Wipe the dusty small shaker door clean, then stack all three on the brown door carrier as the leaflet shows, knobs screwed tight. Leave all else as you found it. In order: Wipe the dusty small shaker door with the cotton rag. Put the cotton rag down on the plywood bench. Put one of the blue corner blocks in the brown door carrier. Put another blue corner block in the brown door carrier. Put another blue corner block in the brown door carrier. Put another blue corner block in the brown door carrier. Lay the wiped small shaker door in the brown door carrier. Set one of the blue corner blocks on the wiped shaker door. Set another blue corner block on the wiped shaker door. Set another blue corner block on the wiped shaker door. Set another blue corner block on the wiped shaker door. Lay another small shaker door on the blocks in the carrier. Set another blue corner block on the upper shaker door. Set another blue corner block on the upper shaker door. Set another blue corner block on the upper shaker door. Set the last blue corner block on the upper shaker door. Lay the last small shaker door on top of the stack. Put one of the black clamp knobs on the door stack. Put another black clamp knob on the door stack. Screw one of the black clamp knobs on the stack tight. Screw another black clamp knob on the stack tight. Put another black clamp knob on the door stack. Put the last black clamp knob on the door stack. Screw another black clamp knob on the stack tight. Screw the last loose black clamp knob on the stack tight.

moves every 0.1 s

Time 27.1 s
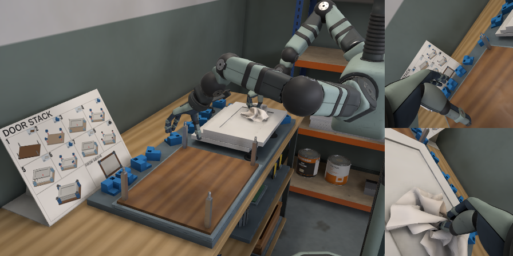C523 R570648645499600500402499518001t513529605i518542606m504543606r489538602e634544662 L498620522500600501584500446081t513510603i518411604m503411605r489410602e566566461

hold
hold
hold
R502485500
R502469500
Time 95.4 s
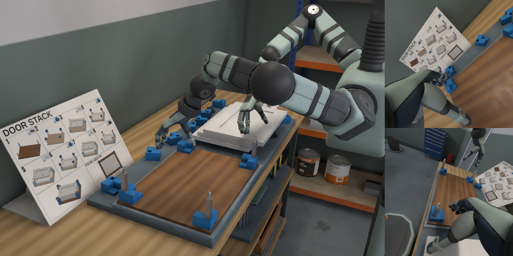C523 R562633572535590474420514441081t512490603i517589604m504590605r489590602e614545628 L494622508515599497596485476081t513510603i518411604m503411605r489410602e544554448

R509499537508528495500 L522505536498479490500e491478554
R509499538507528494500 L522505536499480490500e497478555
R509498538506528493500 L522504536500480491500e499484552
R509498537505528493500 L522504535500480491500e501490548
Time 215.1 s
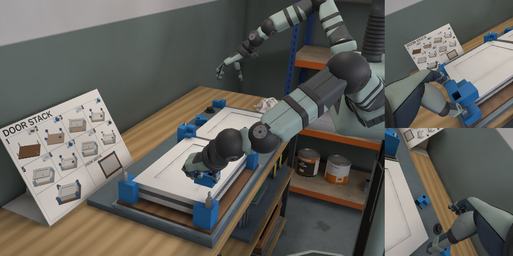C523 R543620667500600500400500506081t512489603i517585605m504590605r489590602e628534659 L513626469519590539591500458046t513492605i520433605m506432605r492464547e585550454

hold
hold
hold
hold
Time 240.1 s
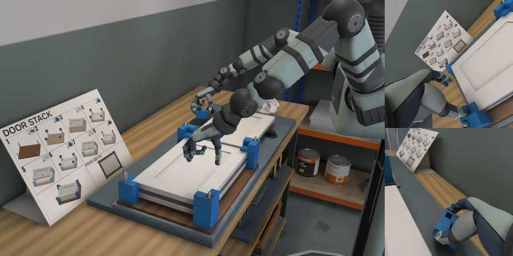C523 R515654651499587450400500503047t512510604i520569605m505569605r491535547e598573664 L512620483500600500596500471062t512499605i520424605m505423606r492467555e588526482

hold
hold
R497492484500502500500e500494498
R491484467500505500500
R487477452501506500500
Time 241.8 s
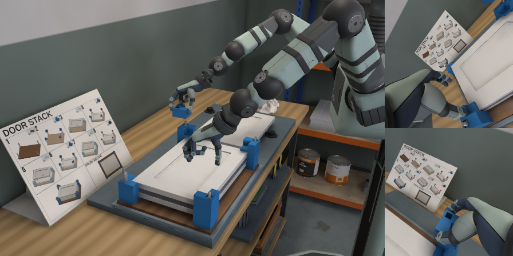C523 R493622570480588457408499540047t511509604i520568605m505569605r491536547e581550614 L512620482500600500596500472062t512499605i520424605m505423606r492467555e588526482

R496519482501503500500
R500515495
R501505501
R502499501499500501500
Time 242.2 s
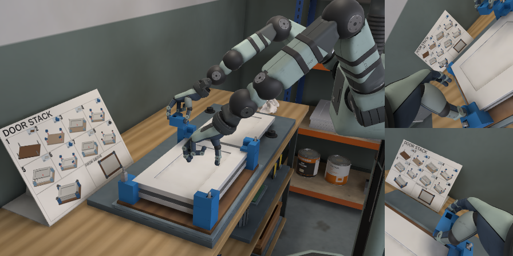C523 R492628565480588458409499542047t511509604i520568605m505569605r491536547e579554608 L512620483500600500596500471062t512499605i520424605m505423606r492467555e588526482

hold
hold
Rt503524495
hold
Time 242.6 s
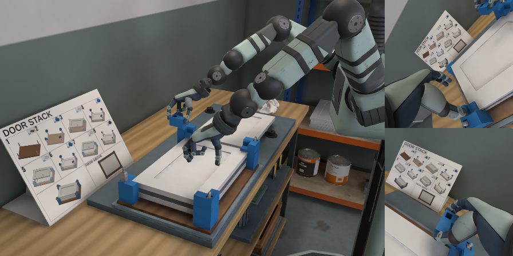C523 R492628565479588457409499542047t511509604i520568605m505569605r491536547e579554608 L512620482500600500596500472062t512499605i520424605m505423606r492467555e588526482

R501499503
hold
hold
hold
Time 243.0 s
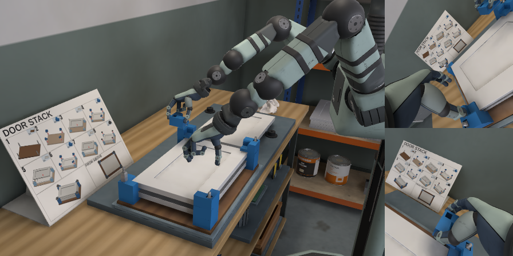C523 R492627565479588457409499542047t512510604i520568605m505569605r491536547e579554608 L512620482500600500596500472062t512499605i520424605m505423606r492467555e588526482

B501502500
B502509500
R501500501 B505518500
B507528499
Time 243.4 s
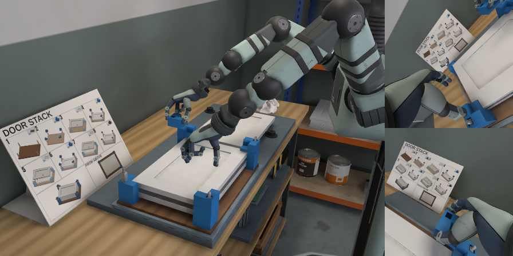C523 R490627562479588457409499542047t512510604i520568605m505569605r491536547e577554605 L510619479500600500596500471062t512499605i520424605m505423606r492467555e587526478

B509537499
B511544500
B513550500
B514554499
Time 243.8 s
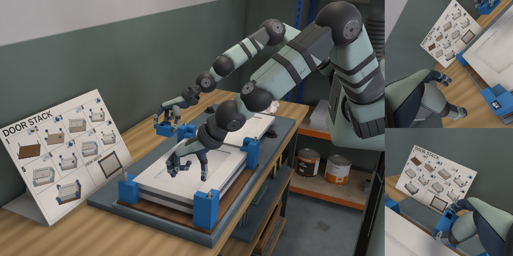C523 R481628543479588457409499542047t512510604i520568605m505569605r491536547e569554588 L501620459500600500596500471062t512499605i520424605m505423606r492467555e579526461

B515558499
B515559499
B515559499
B515557499
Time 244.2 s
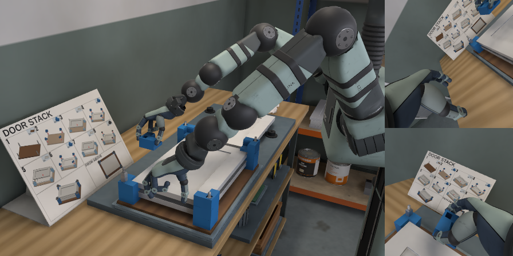C523 R470628519479588458409499543047t512510604i520568605m505569605r491536547e559554564 L490620435500600500596500471062t512499605i520424605m505423606r492467555e568526438

B514554500
B513549500
B511542499
B509534499
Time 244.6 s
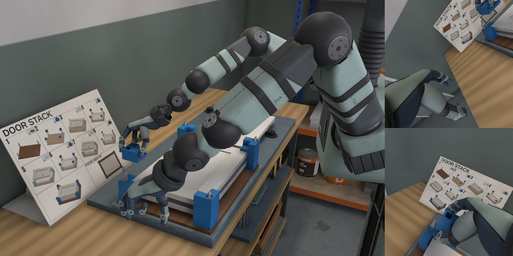C523 R461628500479588458410499543047t512510604i520568605m505569605r491536547e549554545 L480620417500600500596500471062t512499605i520424605m505423606r492467555e558526418

B507526500
B504517500
B502507500
hold
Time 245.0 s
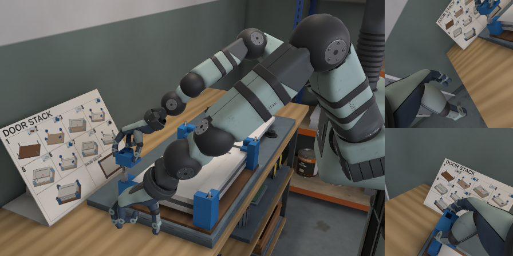C523 R459628494479588458410499543047t512510604i520568605m505569605r491536547e546554538 L478620411500600500596500471062t512499605i520424605m505423606r492467555e555526410

hold
hold
hold
hold
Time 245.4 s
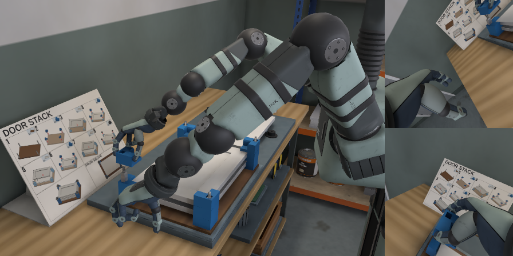C523 R459628495479588458410499543047t512510604i520568605m505569605r491536547e546554537 L478620412500600500596500471062t512499605i520424605m505423606r492467555e555526410

hold
hold
hold
hold
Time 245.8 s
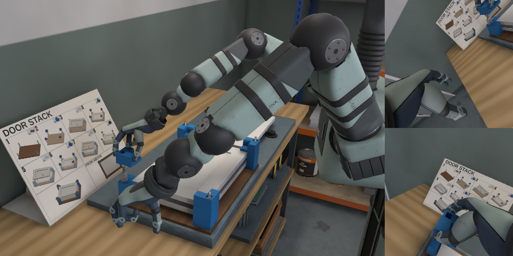C523 R459628495479588458410499543047t512510604i520568605m505569605r491536547e546554537 L478620412500600500596500471062t512499605i520424605m505423606r492467555e555526410

R502501501500501500500
R502502502501501500500
hold
hold
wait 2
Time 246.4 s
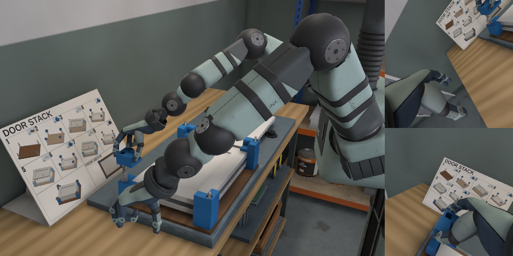C523 R459628495478588459410498543047t512510604i520568605m505569605r491536547e546554537 L478620412500600500596500471062t512499605i520424605m505423606r492467555e555526410

hold
R501507500
R501514500500501499500
R501517501
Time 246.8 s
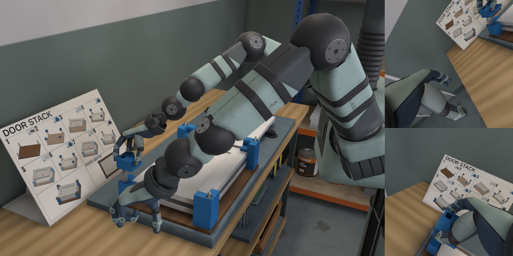C523 R459632495479589459410499544047t512510604i520569605m505569605r491536547e545556536 L478620412500600500596500471062t512499605i520424605m505423606r492467555e555526410

R501516501
R502515501
R502513501
R502508501
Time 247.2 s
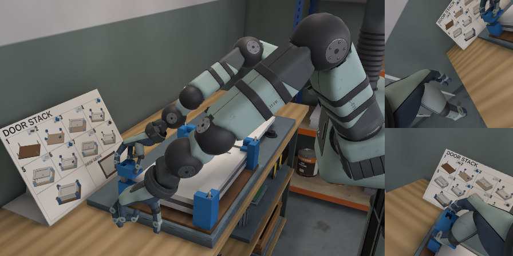C523 R459639495479589459410499544047t512509604i520568605m505568605r491536547e543560536 L478620412500600500596500471062t512499605i520424605m505423606r492467555e555526410

hold
hold
hold
R501507500
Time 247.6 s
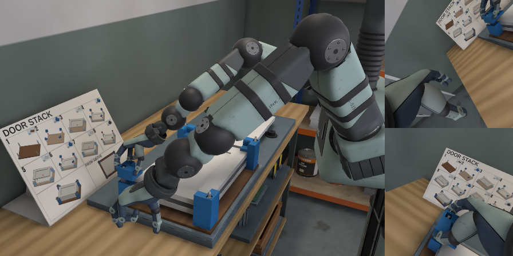C523 R459639495479589459410499544047t512509604i520568605m505568605r491536547e543560536 L478620412500600500596500471062t512499605i520424605m505423606r492467555e555526410

R501514500t501519498i500492500m500491499
R501511500t500506500i500497500m500497500
Rt500499500i500501500m500501500
hold
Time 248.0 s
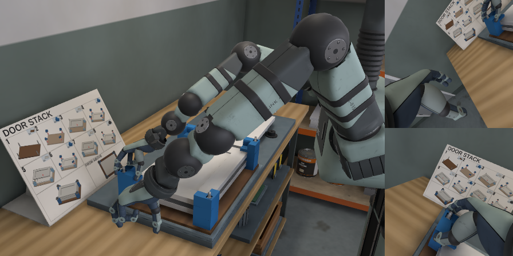C523 R459643495479589459410499544050t511507604i520569605m505569605r491536547e542563536 L478620412500600500596500471062t512499605i520424605m505423606r492467555e555526410

R501500500t501500500i500501500
Rt501500500i500501500m500501500
Rt501498500i500503500m500503500
Rt501494500i500506500m500506500r500499502
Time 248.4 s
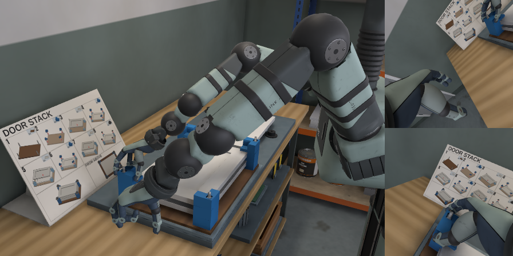C523 R459643495479589459410499544054t512506604i520572605m505572605r491536547e542563535 L478620411500600500596500471062t512499605i520424605m505423606r492467555e555526410

Rt501493500i500506500m500506500r500499504
Rt500496500r500499504
Rt500499500r500499505
Rt500501500r500499504
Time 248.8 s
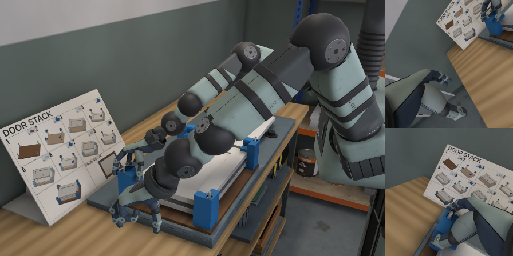C523 R459643495479589459410499544063t512501604i520576605m505577605r492535552e542563535 L478620412500600500596500471062t512499605i520424605m505423606r492467555e555526410

Rr500500502
Rr500500503
hold
Rr500499503
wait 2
R502490501
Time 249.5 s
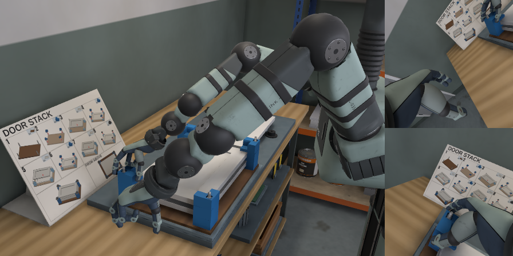C523 R459643495479589459410499544063t512501604i520577605m505577605r492533557e542563535 L478620412500600500596500471062t512499605i520424605m505423606r492467555e555526410

R502481501
R501478501m501500500r500500499
R502481501
R501488501
